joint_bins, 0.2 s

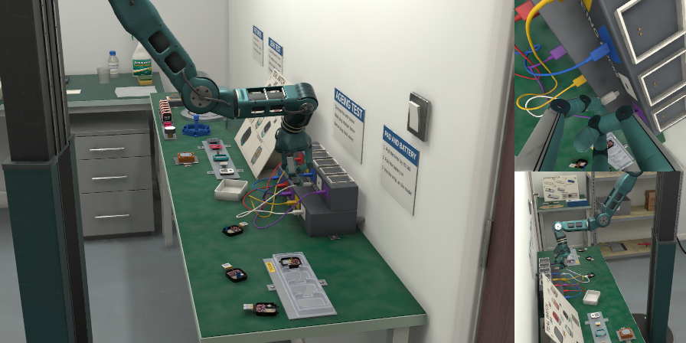R joints -12 27 64 29 -100 61, 523 131 114, 21 -6 -98, 63 -75 18, 7, tips 0 -7 146, -18 -11 98, -6 4 146. Torso joints 836. Base. Camera 383 -1556 775, 1 94 -35, 100 -1 1

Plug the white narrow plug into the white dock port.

128 129 126 128 130 128 0 128 128 128 128 128 128 128 128 128 128 128 128 128
